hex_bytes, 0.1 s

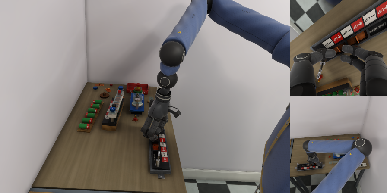R 84 584 812, -9 100 1, -57 -4 -82, 14, tips 0 -19 159, 15 17 160, -15 16 160. Base. Camera 611, 3 45 89, 100 -8 0

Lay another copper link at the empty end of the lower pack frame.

7F78037CF800800800E088007DB80080081C800800825809800800800
